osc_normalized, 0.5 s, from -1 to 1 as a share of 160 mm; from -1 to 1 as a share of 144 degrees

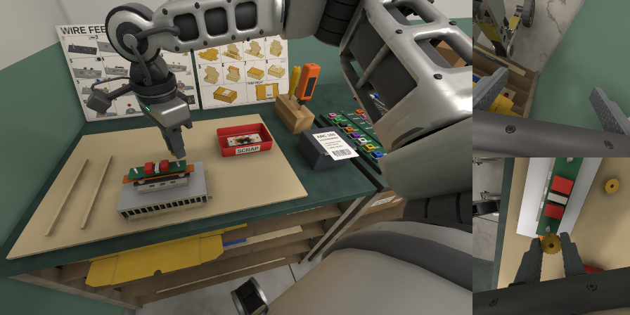R 425 -73 151, 0 0 -100, 98 22 0, 25. L 19 375 246, 0 0 -100, 0 100 0, 110. Base. Head -30 45. Camera 110 -41 409, 61 -36 -70, -51 -86 0

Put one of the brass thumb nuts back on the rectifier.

[-0.025, 0.037, -0.039, 0.000, 0.000, 0.000, 1.00, 0.000, 0.000, 0.000, 0.000, 0.000, 0.000, -1.00, 0.000, 0.000, 0.000, 0.000, 0.000]
